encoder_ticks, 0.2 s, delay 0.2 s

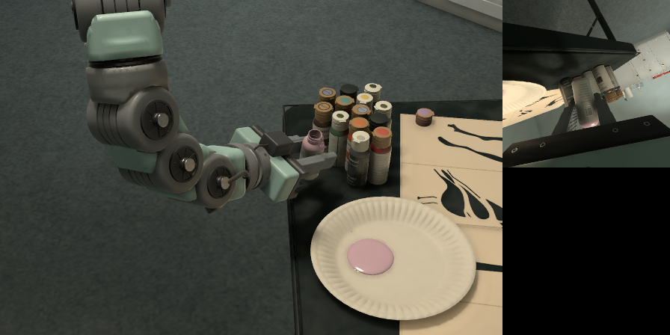R joints -113 -19 -4 8 58 28 32, 446 -222 788, 67 64 -39, -62 76 18, 32. Torso joints 487. Camera 361 -993 1436, -2 75 -66, 100 0 -3
765,1828,2002,2140,2707,2367,2412,32,487

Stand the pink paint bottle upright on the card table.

763,1843,2014,2114,2656,2372,2340,27,487
